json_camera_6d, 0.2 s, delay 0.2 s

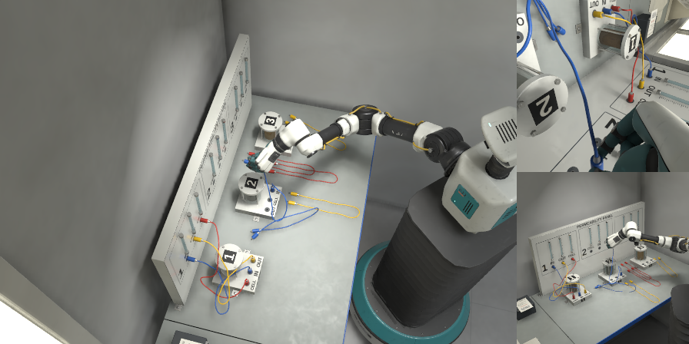R -30 -35 1811, -75 0 67, -22 94 -24, 3, tips 14 34 124, 16 59 126, 7 45 63, -10 43 56, -22 42 51. Base. Camera 1762, -1 -53 -85
{"arm": {"position": [-0.030, -0.035, 1.811], "rotation": [0.628, 0.329, 0.705, -0.222, 0.944, -0.243], "gripper": 0.003, "thumb": [0.014, 0.034, 0.124], "index": [0.016, 0.059, 0.126], "middle": [0.007, 0.045, 0.063], "ring": [-0.010, 0.043, 0.056], "little": [-0.022, 0.042, 0.051]}, "base": [0.000, 0.000, 0.000]}

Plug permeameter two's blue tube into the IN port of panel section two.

{"arm": {"position": [-0.031, -0.034, 1.810], "rotation": [0.630, 0.327, 0.705, -0.221, 0.945, -0.241], "gripper": 0.000, "thumb": [0.016, 0.049, 0.120], "index": [0.018, 0.044, 0.121], "middle": [0.007, 0.045, 0.063], "ring": [-0.010, 0.044, 0.055], "little": [-0.021, 0.042, 0.051]}, "base": [0.000, 0.001, 0.000]}
